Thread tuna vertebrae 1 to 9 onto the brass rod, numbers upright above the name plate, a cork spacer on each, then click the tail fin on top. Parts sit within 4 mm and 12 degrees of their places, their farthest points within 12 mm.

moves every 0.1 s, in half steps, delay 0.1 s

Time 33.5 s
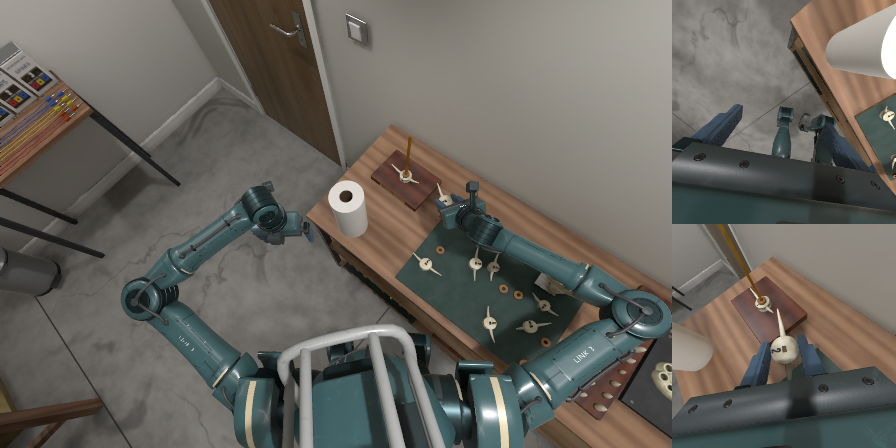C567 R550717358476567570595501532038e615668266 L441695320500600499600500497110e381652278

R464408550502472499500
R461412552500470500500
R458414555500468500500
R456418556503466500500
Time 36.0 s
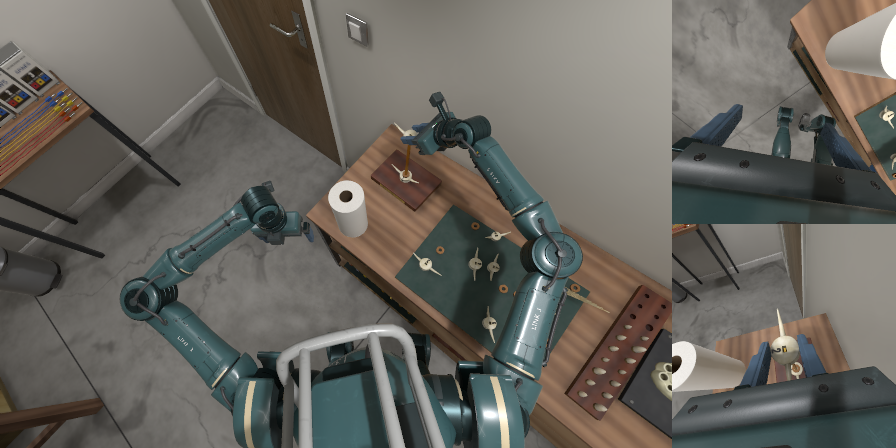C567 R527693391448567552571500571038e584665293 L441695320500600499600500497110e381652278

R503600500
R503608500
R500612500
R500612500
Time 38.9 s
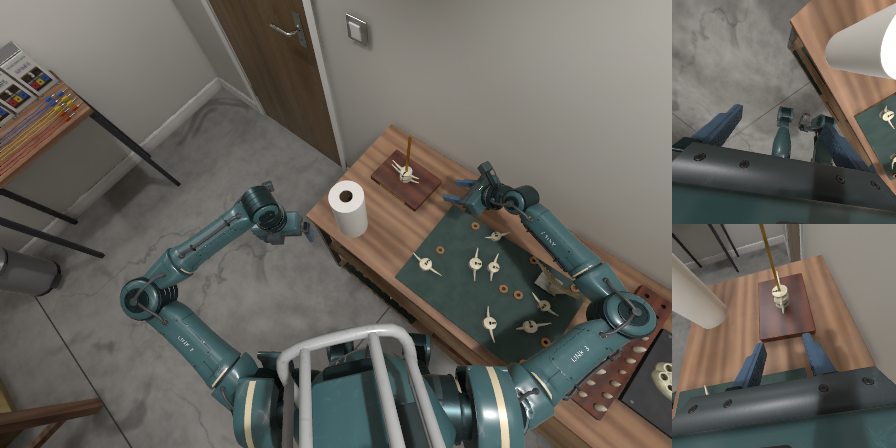C567 R561722358444567549566500575052e618680261 L441695320500600499600500497110e381652278

R576484431500484500500
R578484430500484500500
R578488430500484500500
R579490432500484500500
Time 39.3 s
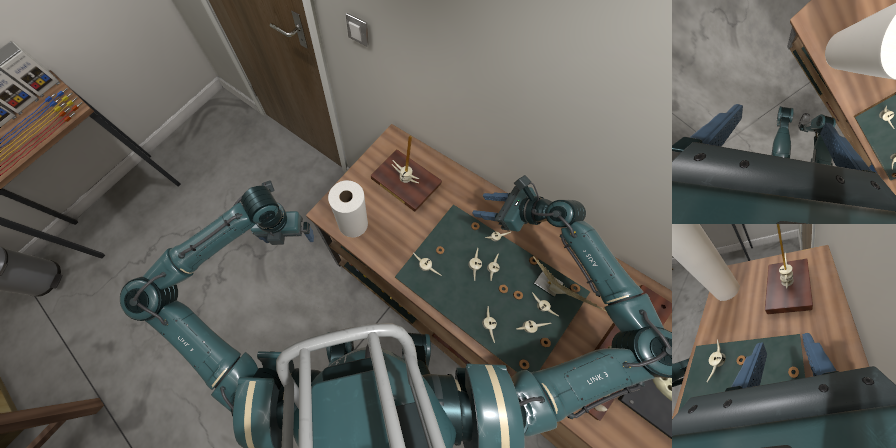C567 R578718343439567542556499583052e624679246 L441695320500600499600500497110e381652278

R579494432498484501500
R579498432498484501500
R578502430499486498500
R578504430499486498500
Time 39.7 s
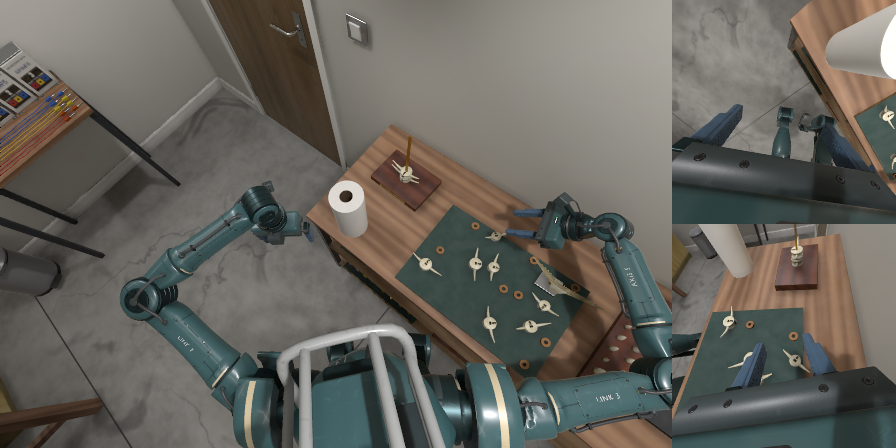C567 R596718327434567534546500589052e627678234 L441695320500600499600500497110e381652278

R579508432500484500500
R579514432500484500500
R579518432500486500500
R577518433500486500500
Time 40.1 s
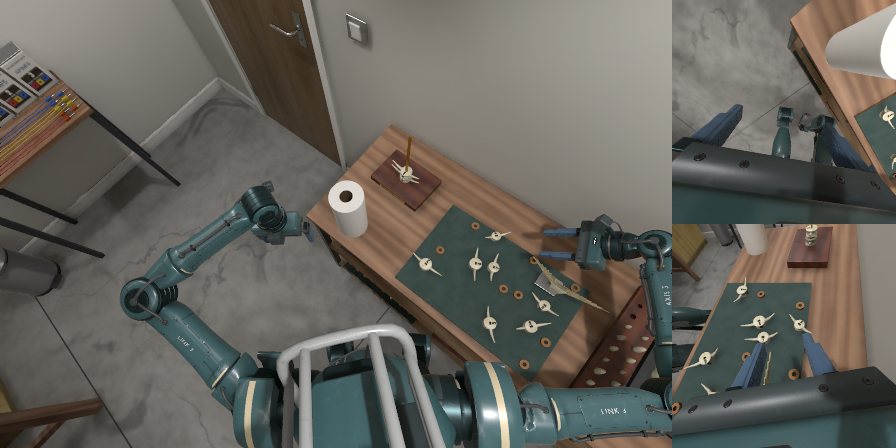C567 R613720312430566527536500593052e627677226 L441695320500600499600500497110e381652278

R576520431499484498500
R575520432499484498500
R572518436499486498500
R559516448500488500500
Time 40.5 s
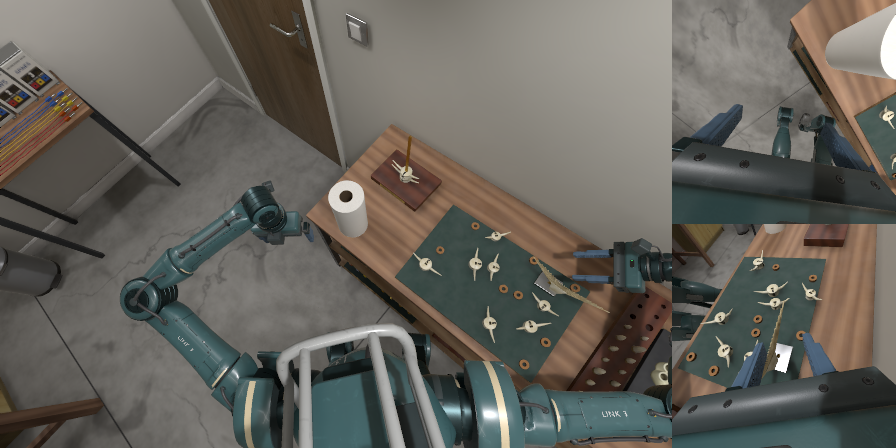C567 R630724297428567519525500597052e627677225 L441695320500600499600500497110e381652278

R539512465500492500500
R522508482499496498500
R508502494
hold
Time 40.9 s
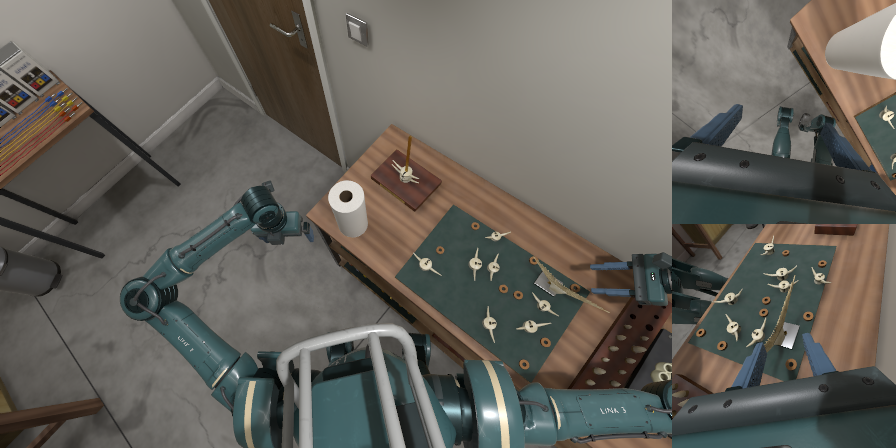C567 R636725291427567516522500598052e627678227 L441695320500600499600500497110e381652278

hold
hold
hold
R502512499500500500479
R500528497
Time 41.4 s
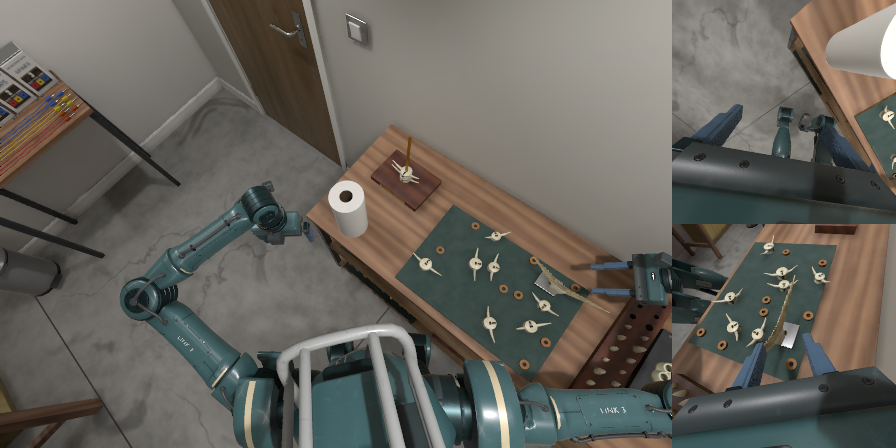C567 R636725292427567516522500598052e627678227 L441695320500600499600500497110e381652278

R502546496
R502560496
R503566498
R502564499
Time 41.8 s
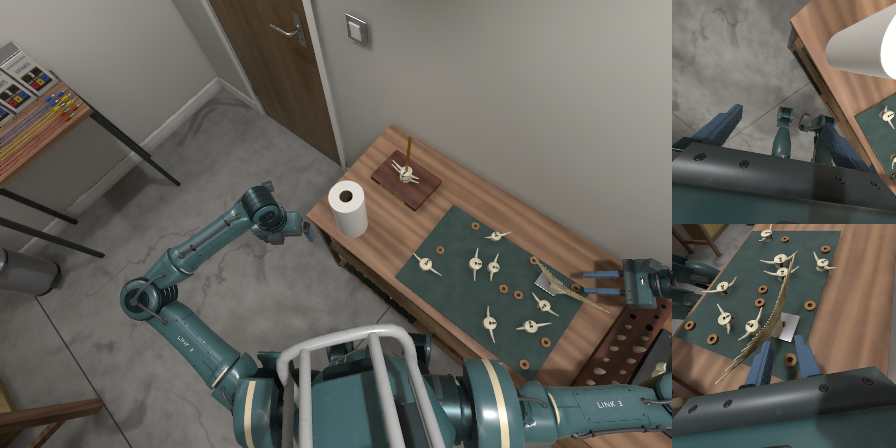C567 R636738291427567516522500598031e627680230 L441695320500600499600500497110e381652278

R500558500
R500548500
R500534500
R500520500
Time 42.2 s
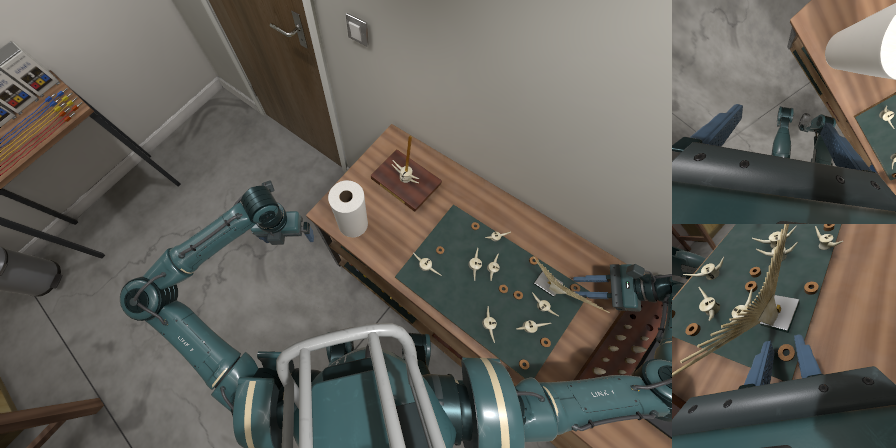C567 R636748291427567516521500598031e626684234 L441695320500600499600500497110e381652278

R500508500
hold
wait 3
R500498500500500500488
hold
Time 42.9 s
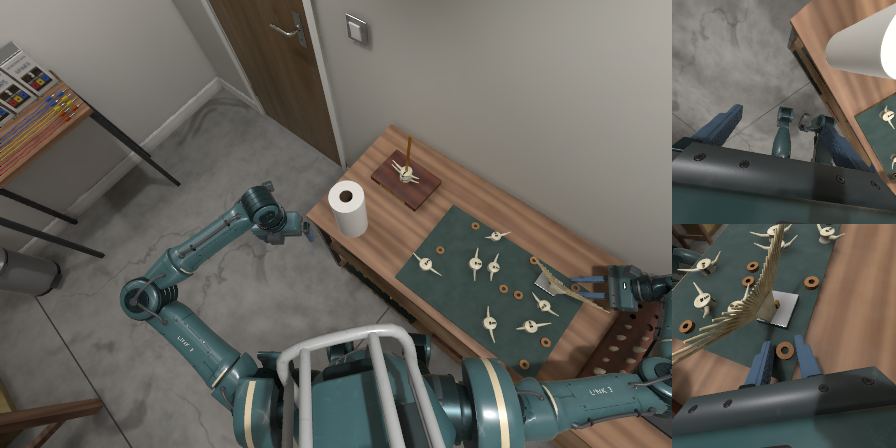C567 R636750291427567516521500598031e626684234 L441695320500600499600500497110e381652278

hold
hold
hold
R502496499500500500493
R502486499500500500504
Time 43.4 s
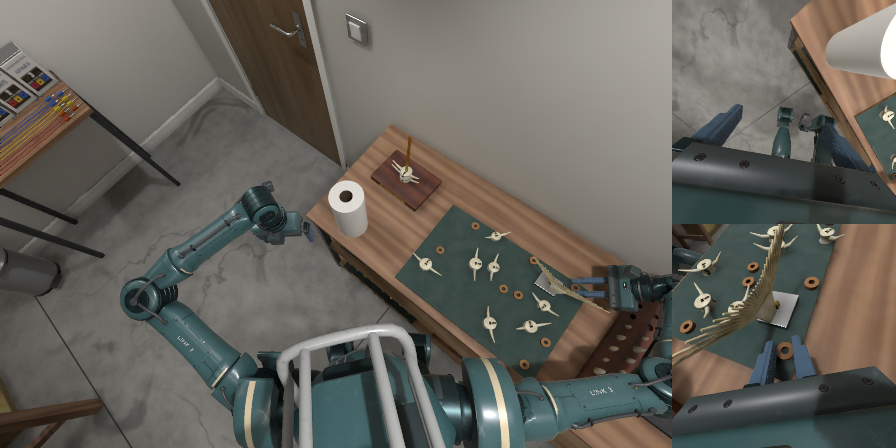C567 R636749291427567516521500598023e626684234 L441695320500600499600500497110e381652278

R497470502
R485450513500502500500
R471436528500504500500
R451438545500508500500
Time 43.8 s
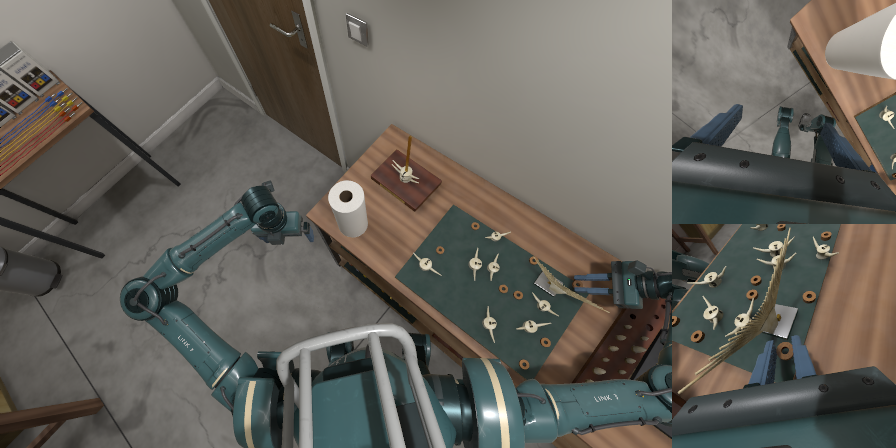C567 R633739294428567517523500597023e627680230 L441695320500600499600500497110e381652278

R437444560501510502500
R430446564501510502500
R430448564501510502500
R430448564501510502500
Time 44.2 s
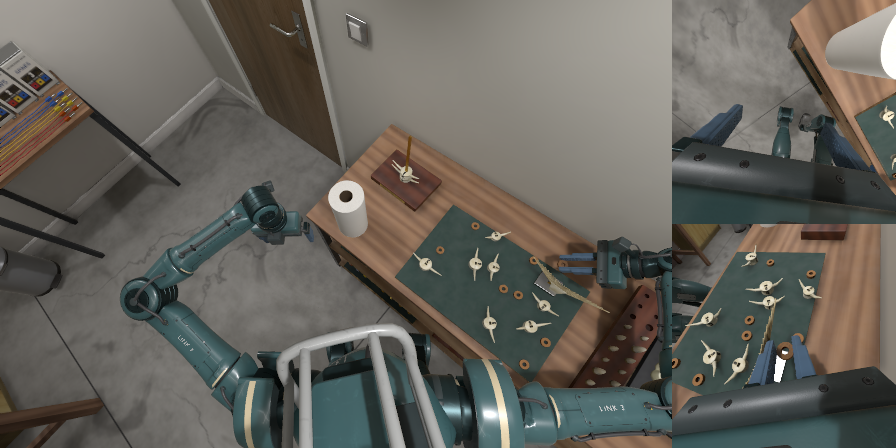C567 R619727307429567523530500595023e627678228 L441695320500600499600500497110e381652278

R431448566498510501500
R431450566498510501500
R430450567501510502500
R429452565501510502500
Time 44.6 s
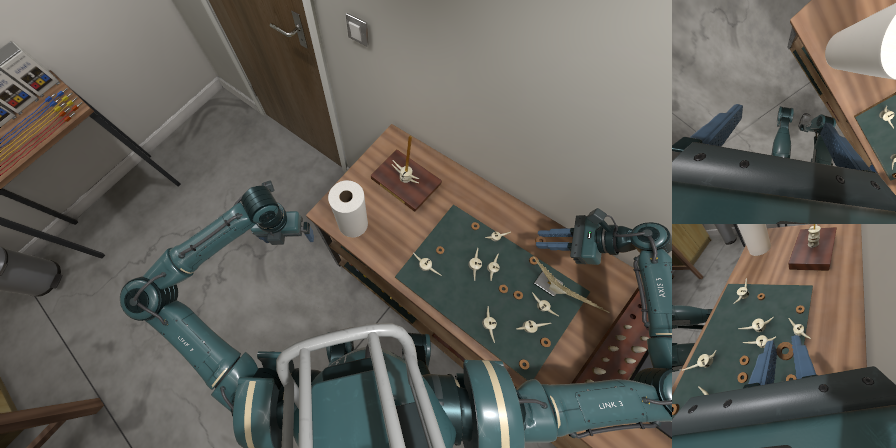C567 R603716322431567528537500593023e627679234 L441695320500600499600500497110e381652278

R429454565500512500500
R429456565500512500500e493496549
R427458567500510500500e489492554
R428460568500510500500
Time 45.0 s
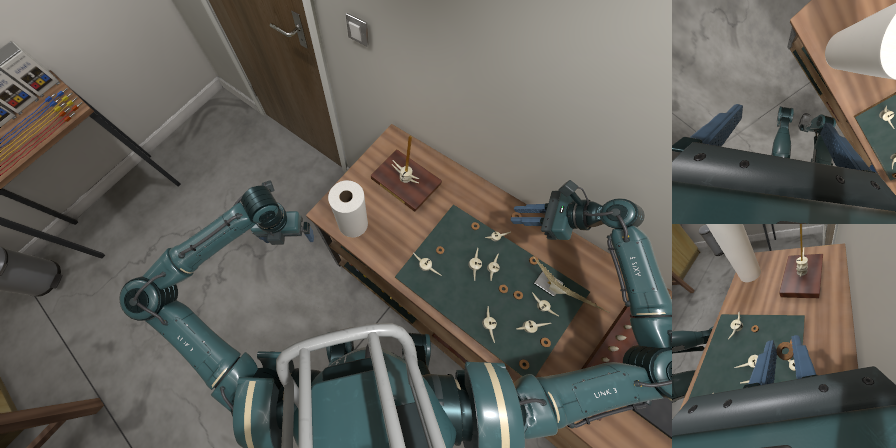C567 R587707337434567533545500589023e625678245 L441695320500600499600500497110e381652278

R428462568500512500500
R427462569501512502500
R427464569501510502500
R427466569500510500500
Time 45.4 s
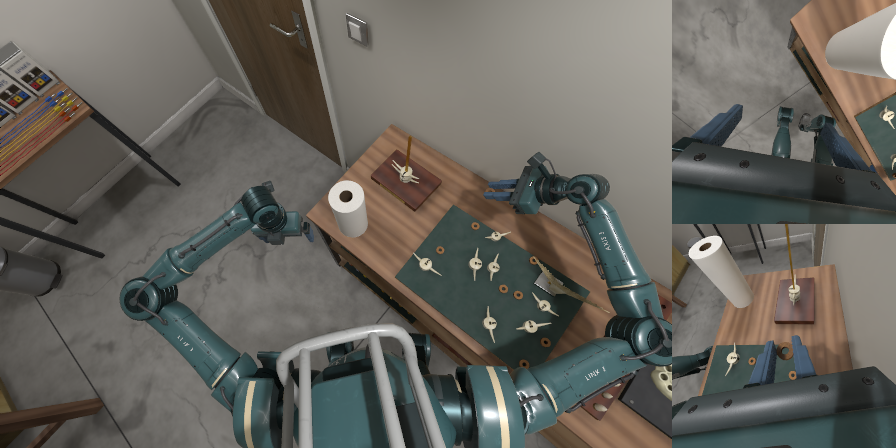C567 R571699352436567538552501585023e619677259 L441695320500600499600500497110e381652278

R425470570500512500500
R425472570502512499500e456478566
R425472570502512499500e450474565
R425472570501512502500e443476568
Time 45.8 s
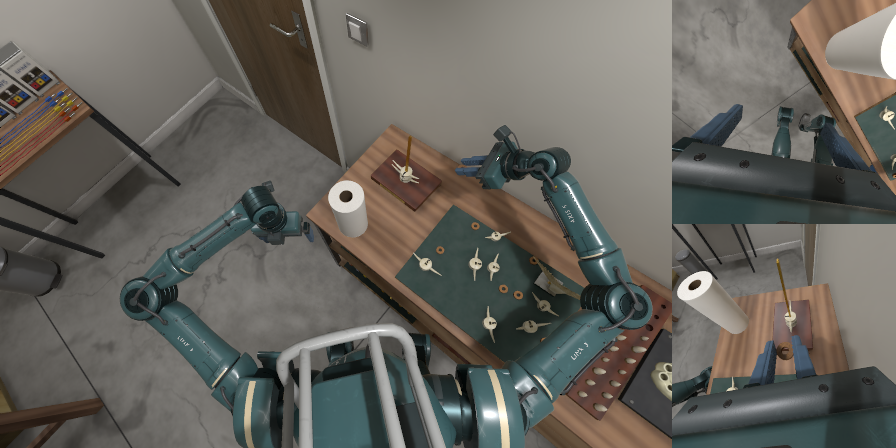C567 R554692368440567544559500581023e609673275 L441695320500600499600500497110e381652278

R427474569501512502500
R430476567502512499500
R435476561502510499500
R452482546500506500500
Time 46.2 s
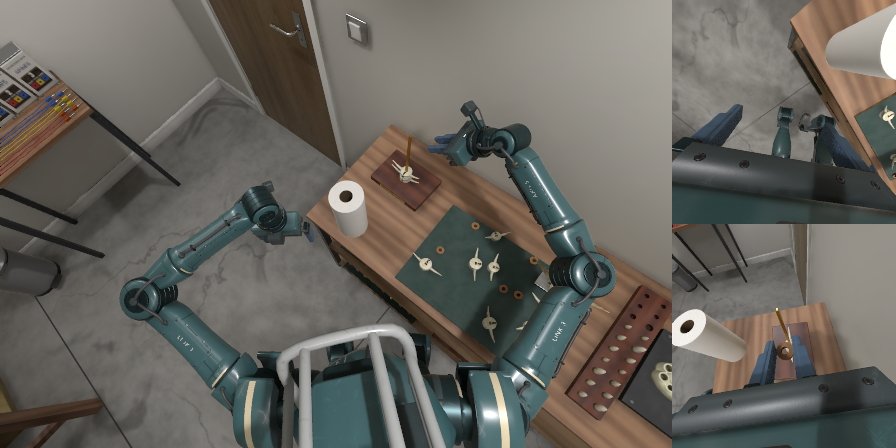C567 R538687383444567549566500575023e594668288 L441695320500600499600500497110e381652278

R472490530500504500500
R488496514
hold
hold
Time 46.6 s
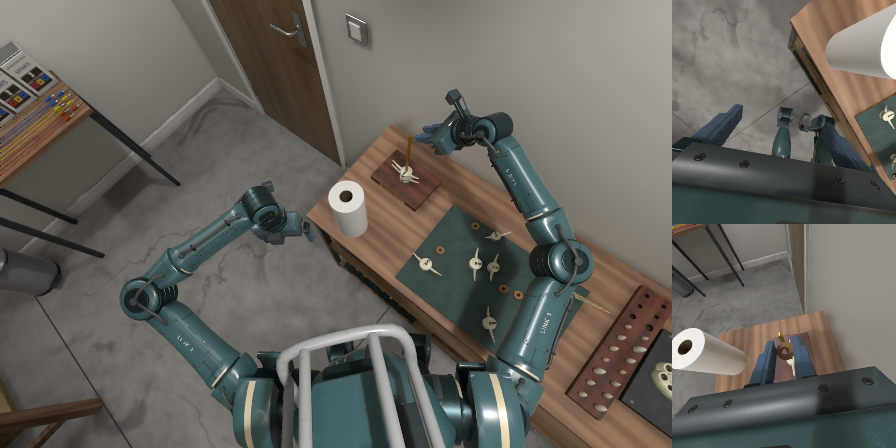C567 R534685387445567550567500574023e589666291 L441695320500600499600500497110e381652278

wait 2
R492502503
R483504510
R471506518500502500500
R466506522
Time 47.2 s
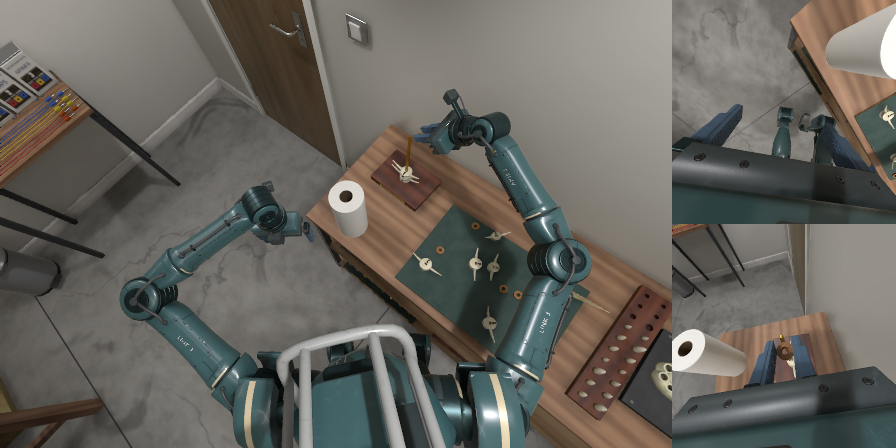C567 R532686388445567550567500574023e585666293 L441695320500600499600500497110e381652278

R470508516
R486512508
R497514502
R501514502
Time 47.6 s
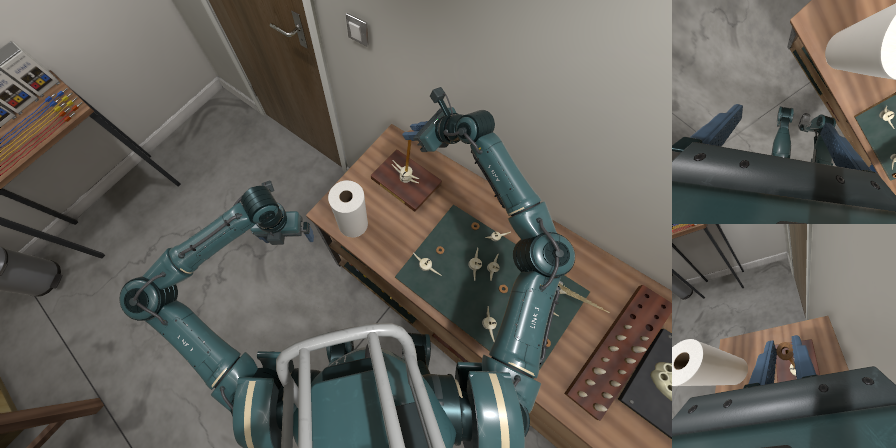C567 R527688391445567550568500574023e582667295 L441695320500600499600500497110e381652278

R500518500
R500524500
R500544500
R500572500
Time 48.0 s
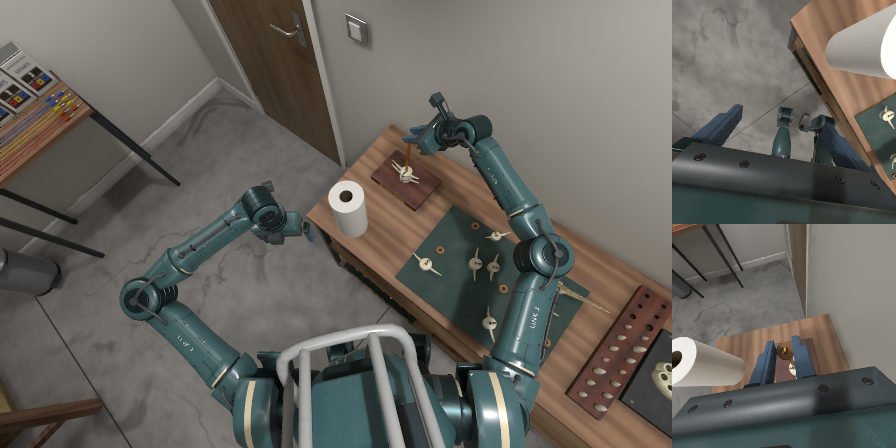C567 R527693391445567550568500574023e583670295 L441695320500600499600500497110e381652278

R500592500
R501600502
R500602500
R500604500
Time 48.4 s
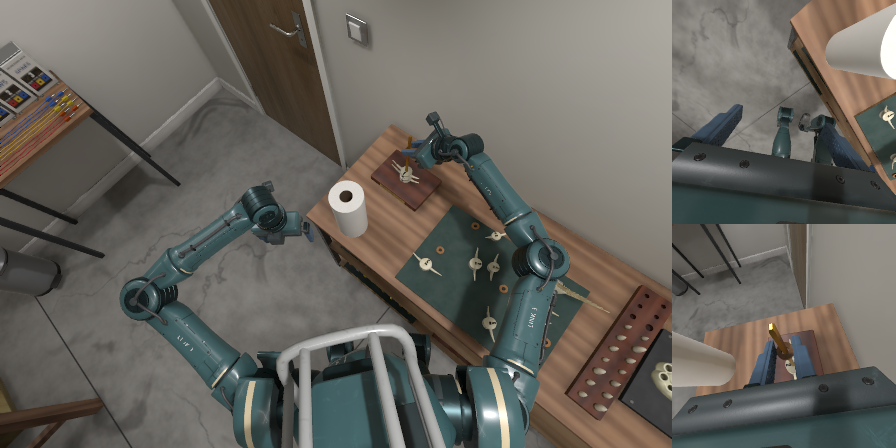C567 R527713391445567550567500574023e584681294 L441695320500600499600500497110e381652278

R500594500
R500578500
R500556500
R501534502
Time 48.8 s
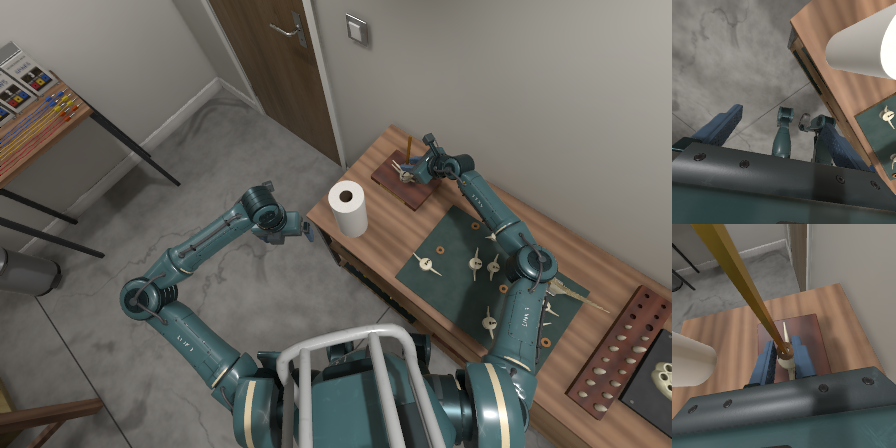C567 R527733391445567550567500574023e583690294 L441695320500600499600500497110e381652278

R500518500
hold
hold
hold
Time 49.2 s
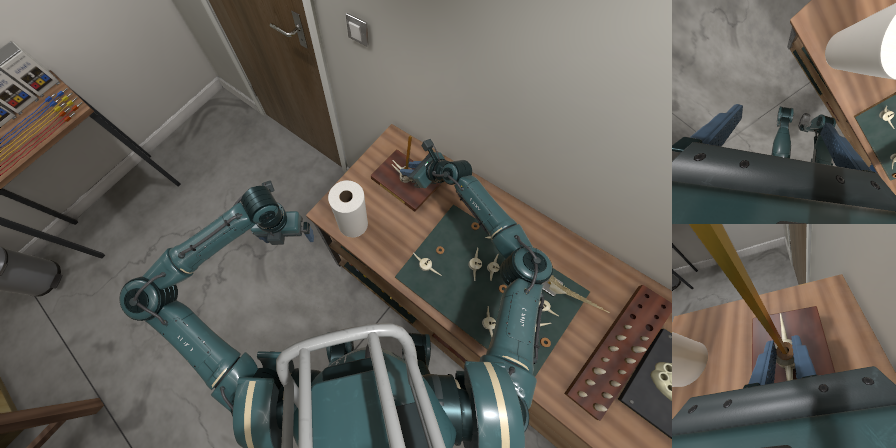C567 R527736391445567550567500574023e582691294 L441695320500600499600500497110e381652278

R500500500500500500527
hold
hold
hold
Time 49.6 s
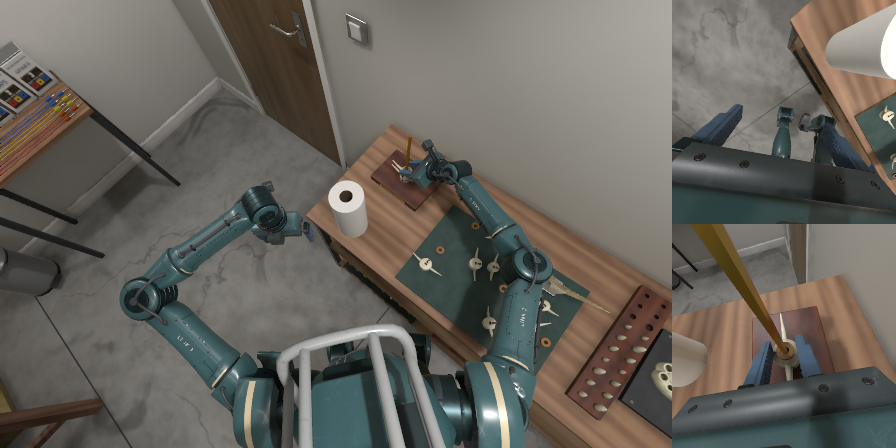C567 R527736391445567550567500574041e582691294 L441695320500600499600500497110e381652278

hold
hold
R500494500
R502480496
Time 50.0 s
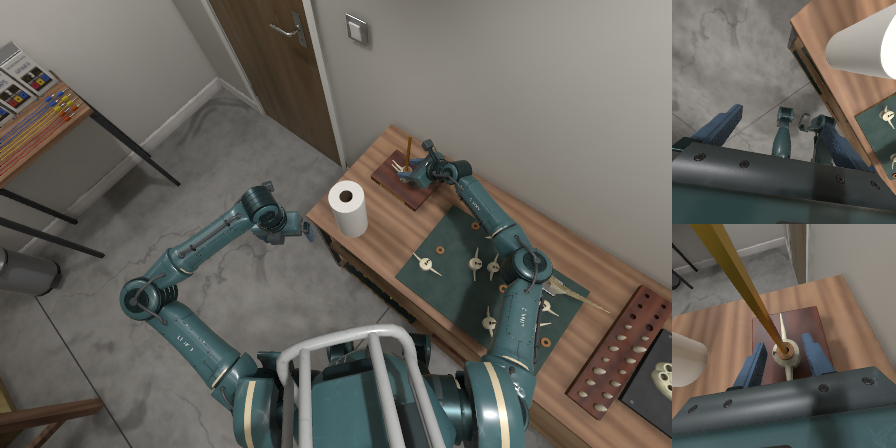C567 R527735391445567550567500574050e583691294 L441695320500600499600500497110e381652278

R516464484
R533452467
R538454443500494500500
R524468417498482501500
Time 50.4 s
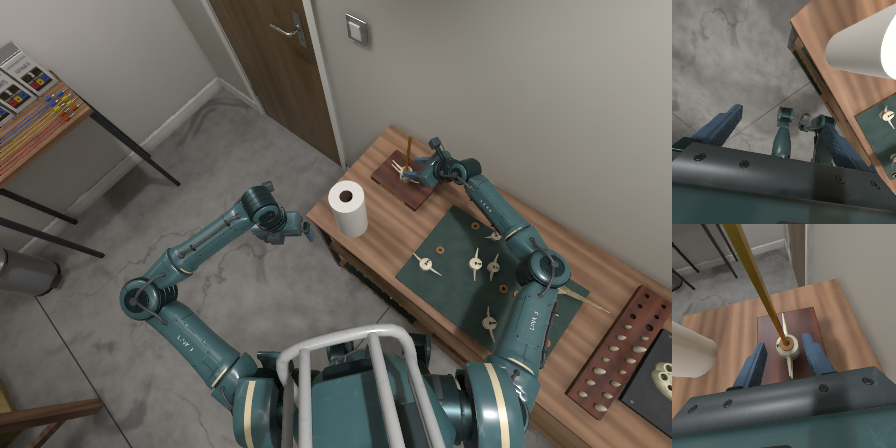C567 R533726384445567550566499575050e593686288 L441695320500600499600500497110e381652278

R510480400498474501500
R501488391500472500500
R499494388500470500500
R499504388500470500500
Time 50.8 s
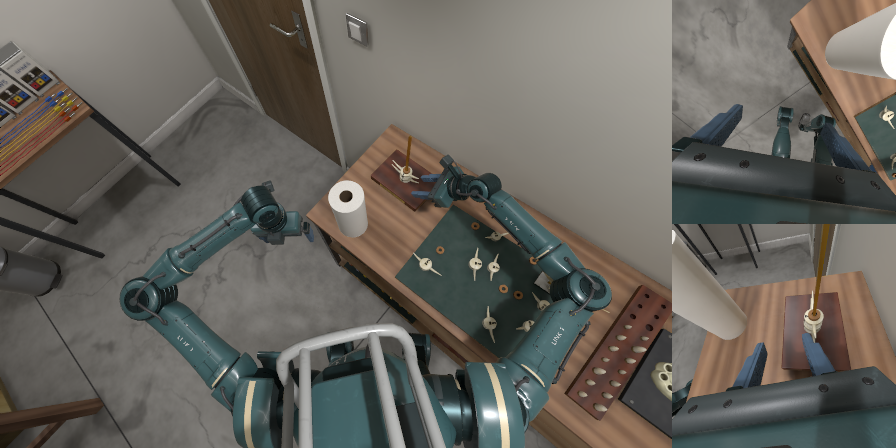C567 R534723361436567538550499586050e607686276 L441695320500600499600500497110e381652278

R497512389498470501500
R497522392498468501500
R498532394500470500500
R497540396500472500500e529502450
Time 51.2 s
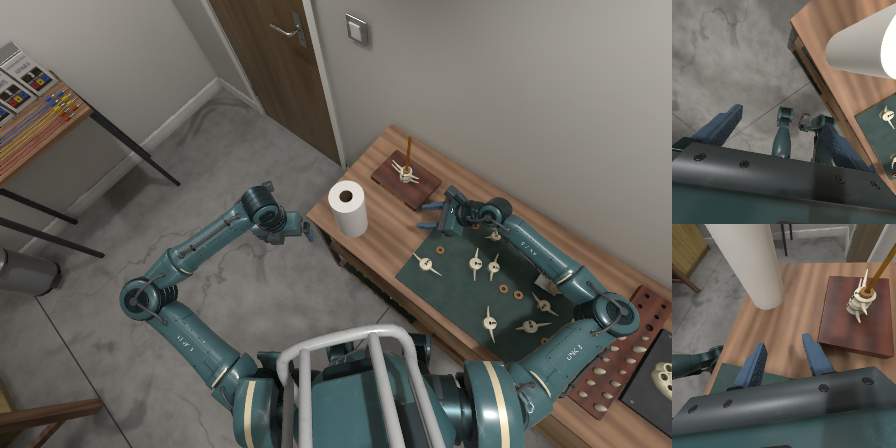C567 R534726340430567525533500595050e614688267 L441695320500600499600500497110e381652278

R498544401498472501500
R500544407498474501500
R500536424500478500500
R500524448500486500500
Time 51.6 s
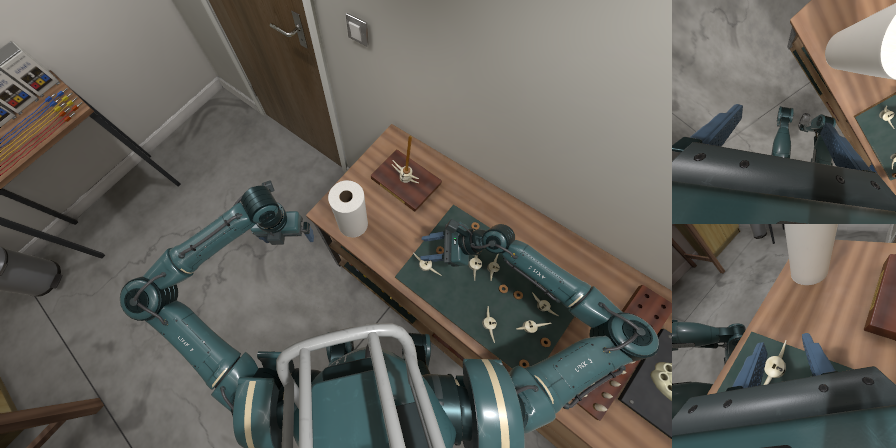C567 R534736317426567509512500599050e620689254 L441695320500600499600500497110e381652278

R500514473499492498500
R500506490
hold
hold
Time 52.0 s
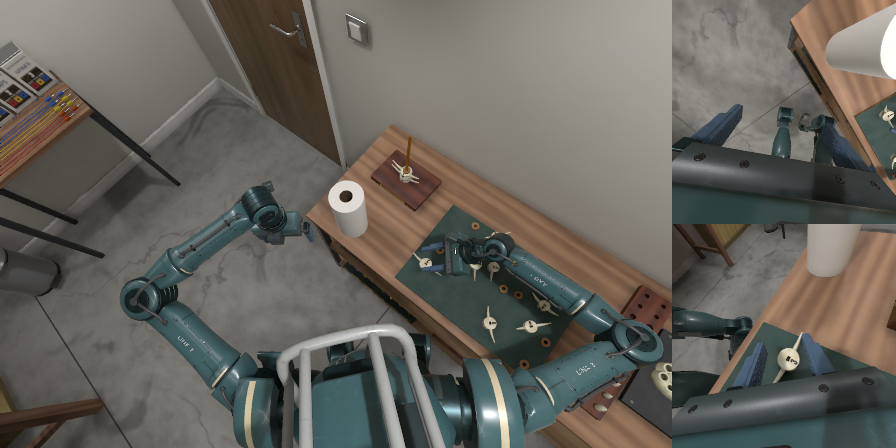C567 R534738313426567506508500600050e621689253 L441695320500600499600500497110e381652278

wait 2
R502512499
R504526499
R506538498
R504544499
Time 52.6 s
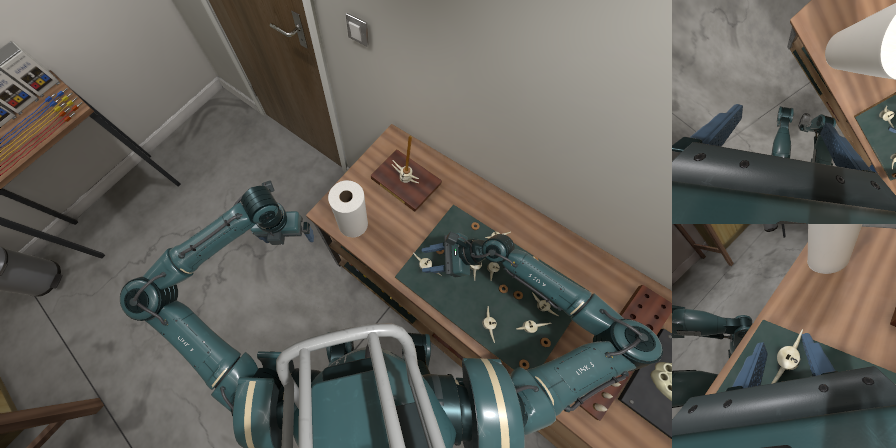C567 R535741313426567506508500600050e621691253 L441695320500600499600500497110e381652278

R503536500
R500522500
R500510500
hold
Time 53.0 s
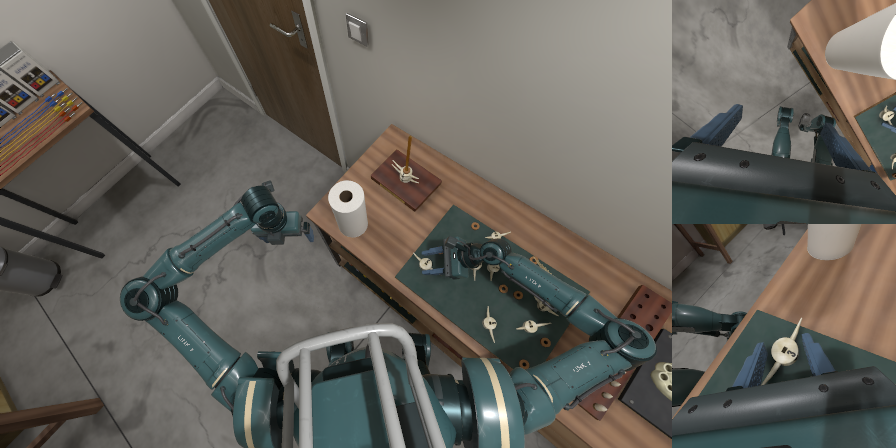C567 R535748313426567506508500600050e620693253 L441695320500600499600500497110e381652278

hold
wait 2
R500502500500500500483
R500504500
hold
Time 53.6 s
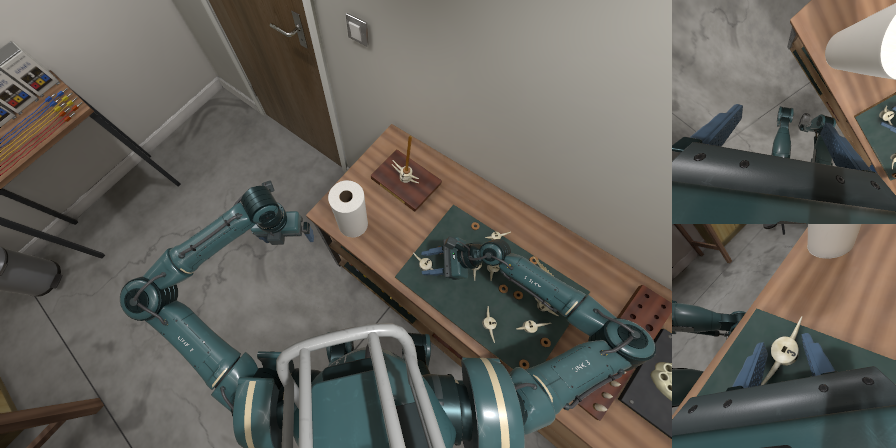C567 R535749313426567506508500600041e620693253 L441695320500600499600500497110e381652278

hold
hold
R500498500500500500495
R500486500
R501470502
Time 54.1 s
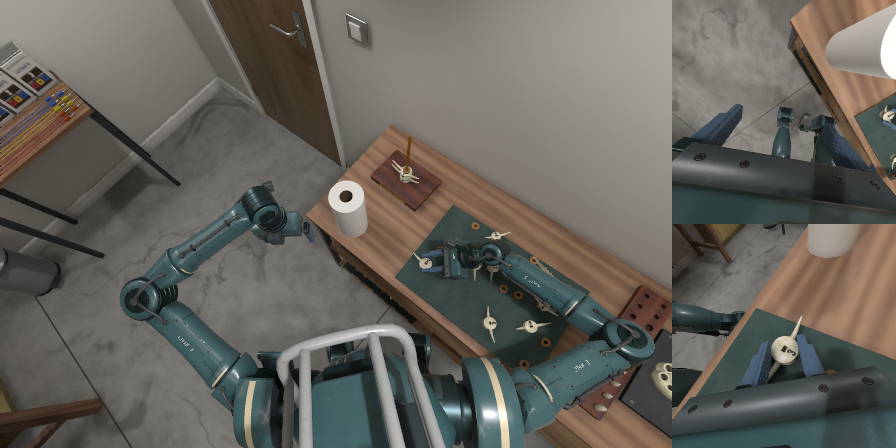C567 R535748313426567506508500600036e620693253 L441695320500600499600500497110e381652278

R503452508500510500500
R504440517498522501500
R506446523500530503500
R507458527501534502500
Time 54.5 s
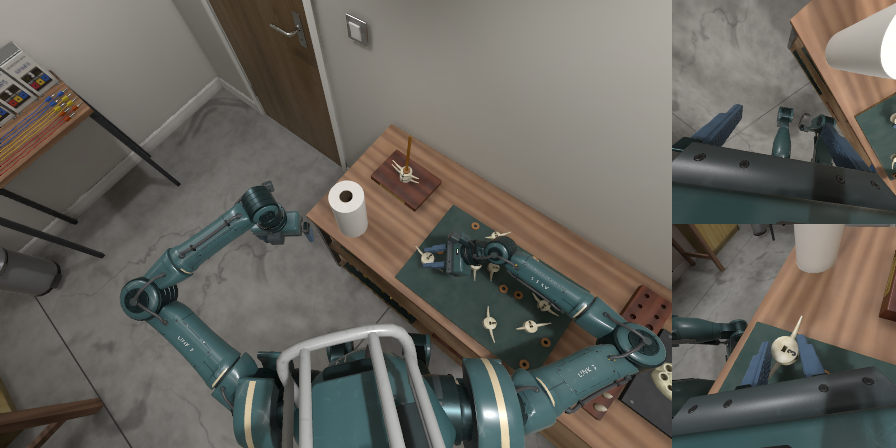C567 R536736316427567517523500597036e622688250 L441695320500600499600500497110e381652278

R507464527500536500500
R509466526500536500500
R510466527500536500500
R510466527498536501500
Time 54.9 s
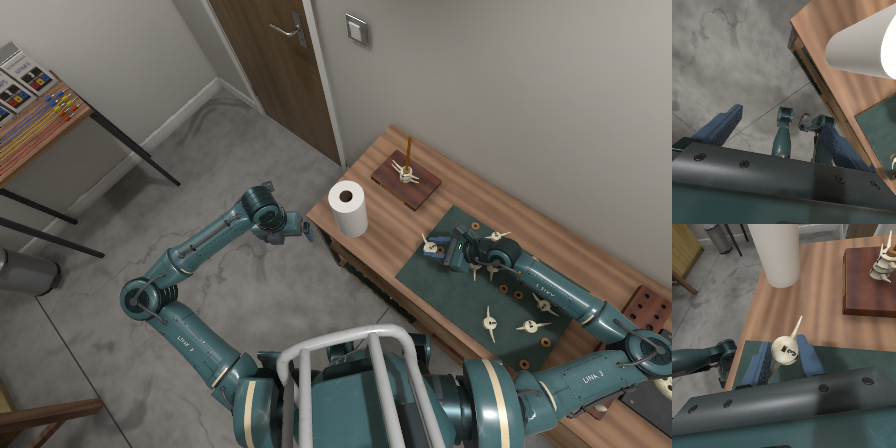C567 R538729323435567536548500588036e623685248 L441695320500600499600500497110e381652278

R509466526498536501500
R510466525500536500500
R510466525500538500500
R510468525498538501500e496486515
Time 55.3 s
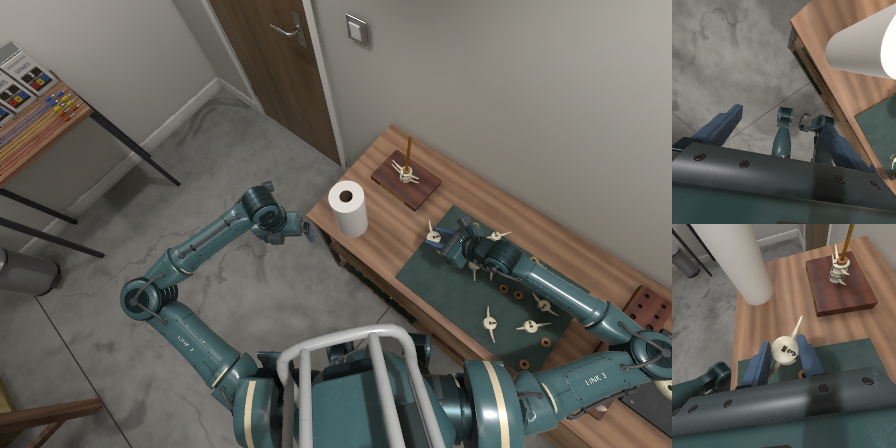C567 R540721328448567553571500571036e623683248 L441695320500600499600500497110e381652278

R510468525498536501500e494488519
R513470525500536500500
R513472525500536500500
R513472525498536501500
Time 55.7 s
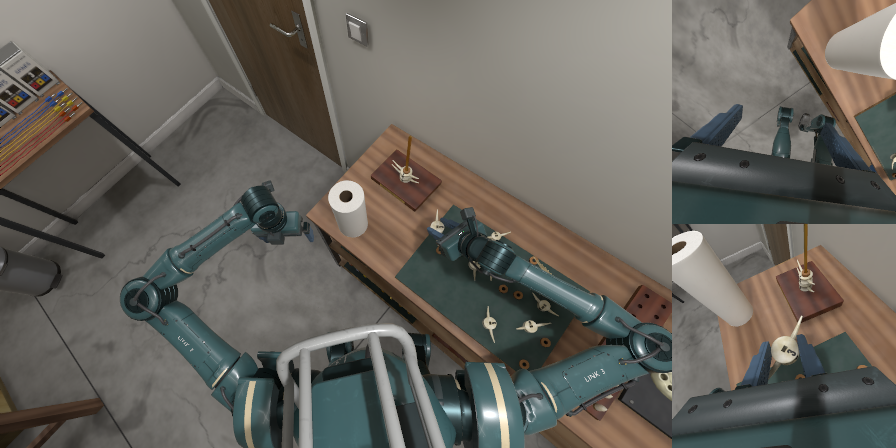C567 R543714334464567565588500548036e622681253 L441695320500600499600500497110e381652278

R512472524498538501500
R513472522500538500500
R513474522500536500500
R513474522500536500500
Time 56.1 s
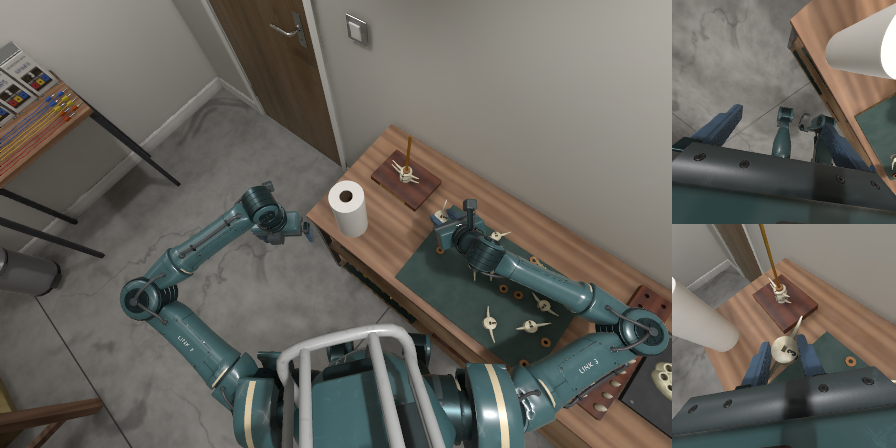C567 R546708339483567573598500522036e618681261 L441695320500600499600500497110e381652278

R513476522499536498500
R513476522499536498500
R512476521500538500500e471484545
R512478521500538500500
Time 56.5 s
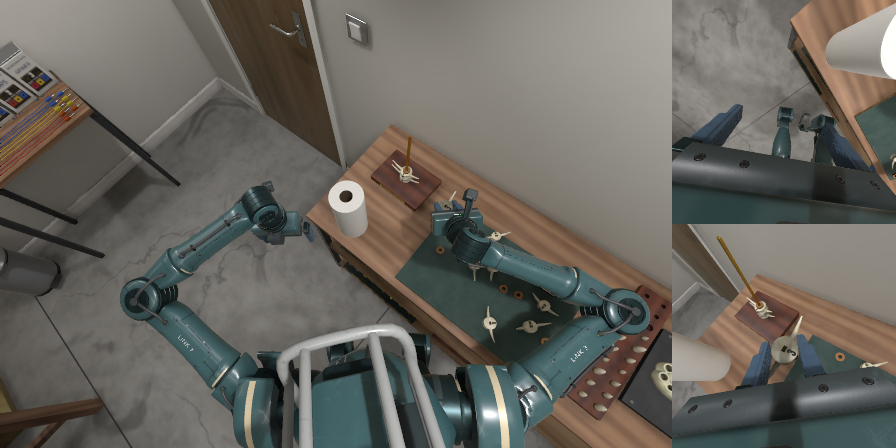C567 R549703344505567574600500494036e612679271 L441695320500600499600500497110e381652278

R514478520500536500500
R514478520500536500500
R514480520500536500500
R511480519500536500500
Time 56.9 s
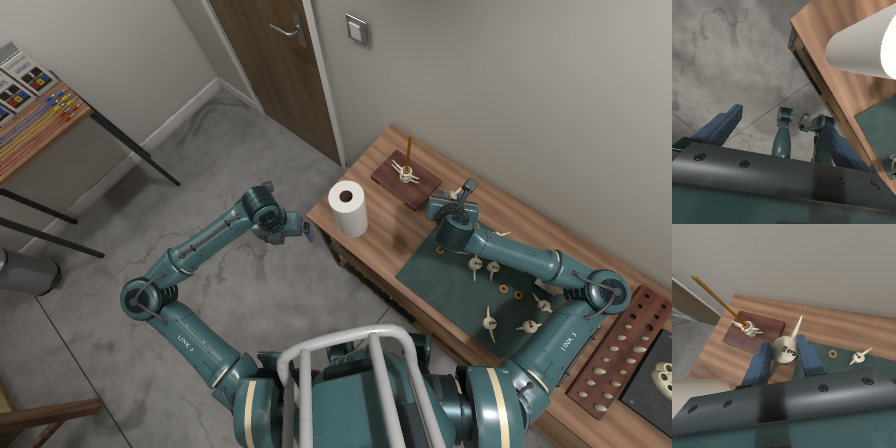C567 R552698348525567570594500466036e605676280 L441695320500600499600500497110e381652278

R513480518500536500500
R513482518500536500500e465474530
R513482518500536500500e464456525
R512484516499536498500e463446521
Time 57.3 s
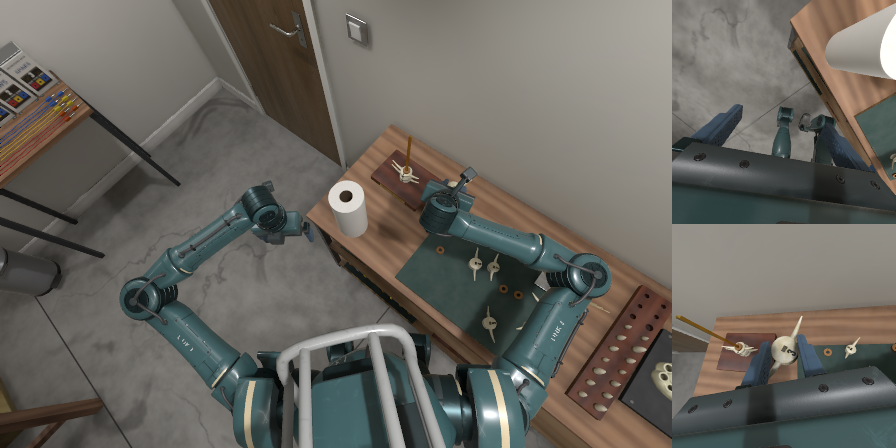C567 R554694352543567560581500441036e596670286 L441695320500600499600500497110e381652278

R512484516499536498500e459446519
R512482516500536500500e460450516
R510482515501536502500e459452515
R510484515500536500500e455452512
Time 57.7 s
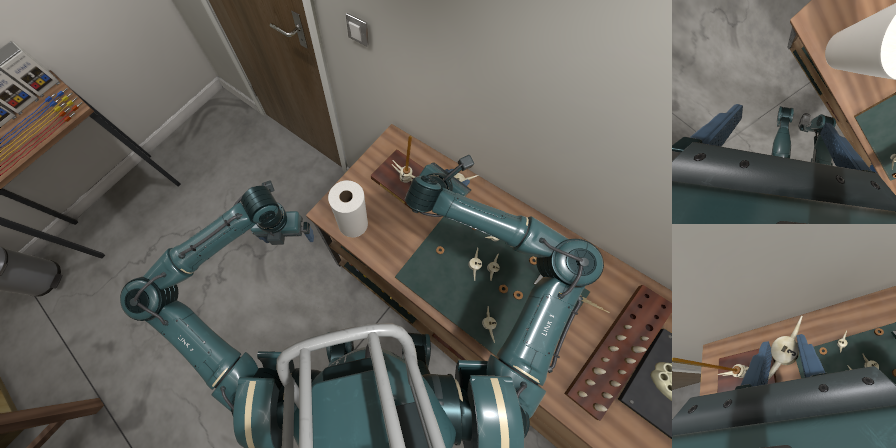C567 R557690356558567546562500421036e587659290 L441695320500600499600500497110e381652278

R510484515500536500500e452456512
R510484515500536500500e449462511
R510484515500536500500e445464509
R510484515500536500500e443468509
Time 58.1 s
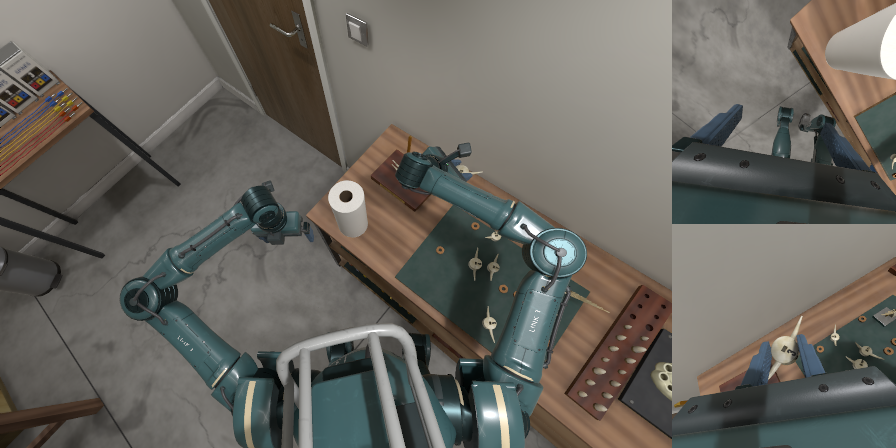C567 R559686359569567527537500407036e576650293 L441695320500600499600500497110e381652278

R508484514500532500500e444478511
R505488511500526500500e453486509
R503494505501516502500e473492504
hold
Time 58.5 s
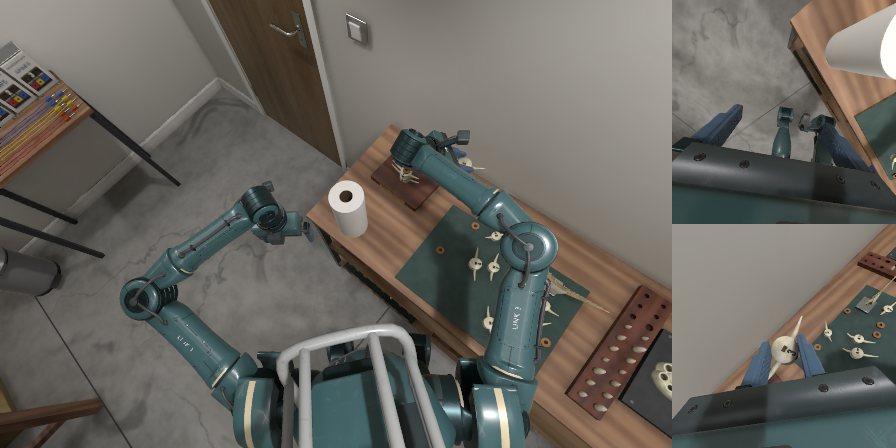C567 R560684361573567513518500402036e566646294 L441695320500600499600500497110e381652278

R500500500
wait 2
B501502499
B502505498
B503509496
